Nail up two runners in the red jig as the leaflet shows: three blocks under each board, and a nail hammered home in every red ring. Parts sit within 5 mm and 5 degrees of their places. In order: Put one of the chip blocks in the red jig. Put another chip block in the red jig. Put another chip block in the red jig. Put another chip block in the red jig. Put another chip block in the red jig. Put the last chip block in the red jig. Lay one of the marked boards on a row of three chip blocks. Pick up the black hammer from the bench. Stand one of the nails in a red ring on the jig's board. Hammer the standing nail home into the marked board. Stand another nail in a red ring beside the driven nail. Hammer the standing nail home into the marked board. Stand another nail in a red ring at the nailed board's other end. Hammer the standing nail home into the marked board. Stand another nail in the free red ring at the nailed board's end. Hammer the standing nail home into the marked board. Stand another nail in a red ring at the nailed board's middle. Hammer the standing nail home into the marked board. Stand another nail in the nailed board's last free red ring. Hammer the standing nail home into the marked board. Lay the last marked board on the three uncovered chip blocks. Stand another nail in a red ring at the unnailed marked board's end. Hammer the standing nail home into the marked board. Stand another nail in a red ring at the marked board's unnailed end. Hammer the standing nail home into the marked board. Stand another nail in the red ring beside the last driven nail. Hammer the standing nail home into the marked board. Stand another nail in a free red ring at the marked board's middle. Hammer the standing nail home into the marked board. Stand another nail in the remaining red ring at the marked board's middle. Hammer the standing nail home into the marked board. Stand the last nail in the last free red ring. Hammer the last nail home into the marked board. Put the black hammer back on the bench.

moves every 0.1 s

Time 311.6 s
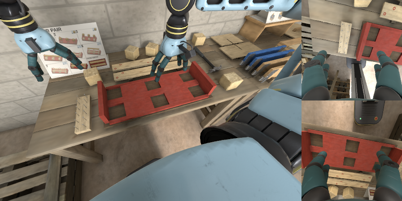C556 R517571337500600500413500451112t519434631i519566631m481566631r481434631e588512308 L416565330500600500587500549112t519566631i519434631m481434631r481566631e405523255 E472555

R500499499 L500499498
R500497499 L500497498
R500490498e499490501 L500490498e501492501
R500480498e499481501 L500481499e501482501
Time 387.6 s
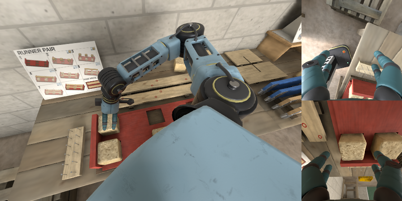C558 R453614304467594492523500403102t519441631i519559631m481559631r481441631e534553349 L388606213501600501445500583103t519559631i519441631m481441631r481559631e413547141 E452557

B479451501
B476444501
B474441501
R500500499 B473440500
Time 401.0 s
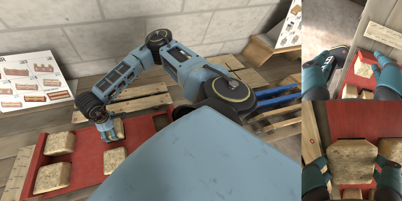C558 R454627292500600500524500403083t519451630i519550631m481551631r481451631e509556343 L387605213500600500445500583103t519559631i519441631m481441631r481559631e413547141 E452557

R502505501
R502510501
R502512501
R501512501
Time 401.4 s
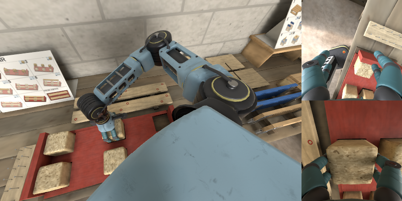C558 R454630292500600500524500403083t519451630i519550631m481551631r481451631e509557343 L387605213500600500445500583103t519559631i519441631m481441631r481559631e413547141 E452557

R501510500
R502506500
hold
hold
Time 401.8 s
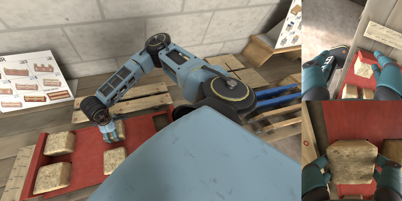C558 R454634293500600500524500403083t519451630i519550631m481551631r481451631e509559343 L387605213500600500445500583103t519559631i519441631m481441631r481559631e413547141 E452557

hold
hold
R501501500
R500504500t500523499i500465497m500464496r500535496
Rt500508501i500488501m500488501r500512501
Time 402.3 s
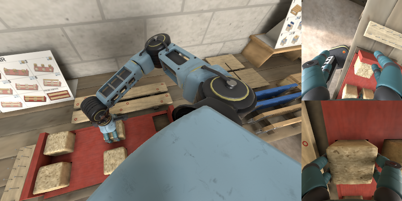C558 R454635293500600500524500403084t519451630i519551631m481551631r481451631e508559343 L387605213500600500445500583103t519559631i519441631m481441631r481559631e413547141 E452557

Rt500499500i500501500m500501500r500499500
Rt500497500i500503500m500503500r500497500
Rt500495500i500505500m500505500r500495500
Rt500490500i500509500m500509500r500491500
Rt500493500r500493500
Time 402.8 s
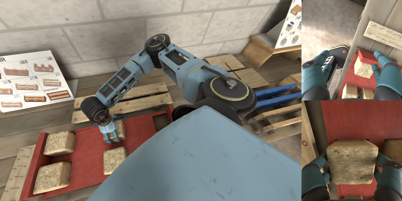C558 R454635293500600500524500403097t519444631i519557631m481557631r481445631e508559343 L387605213500600500445500583103t519559631i519441631m481441631r481559631e413547141 E452557

Ri500502500m500502500r500496500
R502497500
R502486500t500501500
R501473500
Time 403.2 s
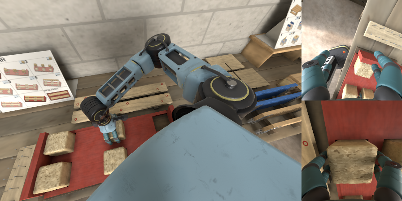C558 R454633293500600500524500403102t519440631i519559631m481559631r481441631e509559343 L387605213500600500445500583103t519559631i519441631m481441631r481559631e413547141 E452557

R501464500t500501501
R501461500e502479503
R501461500
R501462500
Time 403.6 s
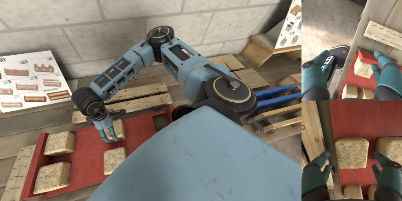C558 R454621293500600500524500403101t519441631i519559631m481559631r481441631e510553344 L387606213500600500445500583103t519559631i519441631m481441631r481559631e413547141 E452557

R502474500
R502487500
hold
hold
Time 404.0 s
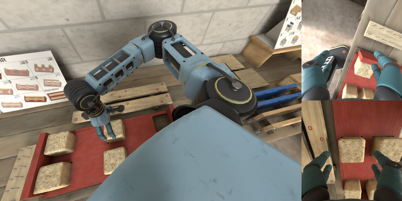C558 R454614293500600500524500403101t519441631i519559631m481559631r481441631e510550344 L387606213500600500445500583103t519559631i519441631m481441631r481559631e413547141 E452557

hold
B498497500
B492487500
B483474500
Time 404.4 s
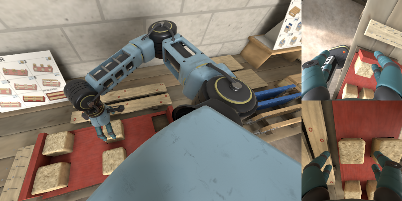C558 R455614293501600500524500403101t519441631i519559631m481559631r481441631e511550345 L388607213501600500445500583103t519559631i519441631m481441631r481559631e414547141 E452557

B475463500
B470456499
B468453499
B470455499
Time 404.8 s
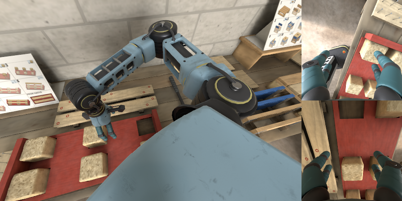C558 R454614293500600500524500403101t519441631i519559631m481559631r481441631e510550344 L387605213500600500445500583103t519559631i519441631m481441631r481559631e413547141 E452557

B476463500
B483475500
R497500499500500500500 B492488500
hold
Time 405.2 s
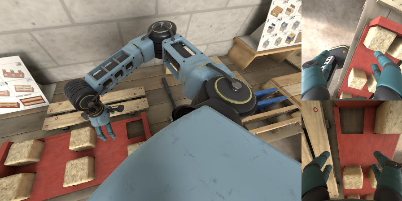C558 R453614293500600499524499403101t519441631i519559631m481559631r481441631e508550344 L386605213500600500445500583103t519559631i519441631m481441631r481559631e411547140 E452557

hold
hold
hold
hold
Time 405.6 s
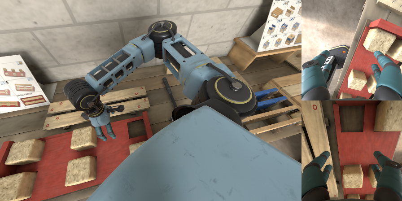C558 R454614293500600500524500403101t519441631i519559631m481559631r481441631e510550344 L387606213500600500445500583103t519559631i519441631m481441631r481559631e414547141 E452557

hold
hold
hold
E507500
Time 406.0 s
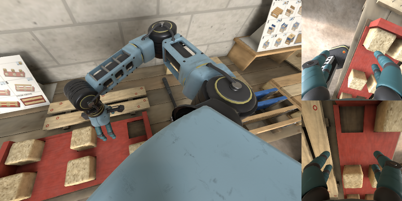C558 R454614293500600500524500403101t519441631i519559631m481559631r481441631e510550344 L387606213500600500445500583103t519559631i519441631m481441631r481559631e413547141 E452557

E530500
E562500
E593500
E610500
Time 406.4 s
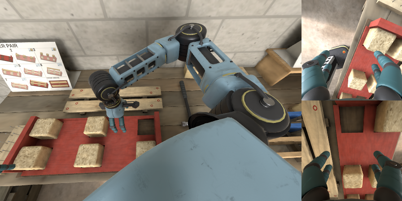C558 R471614303500600500499500400101t519441631i519559631m481559631r481441631e538550338 L385606243500600500468500595103t519559631i519441631m481441631r481559631e393547166 E467557

E606500
E582500
hold
hold
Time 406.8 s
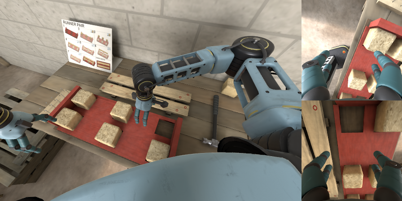C558 R495614309500600500466500406101t519441631i519559631m481559631r481441631e570550320 L395606280500600500501500600103t519559631i519441631m481441631r481559631e377547205 E486557

hold
hold
hold
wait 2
R510499502500498500500t500498500i500502500m500502500r500498500
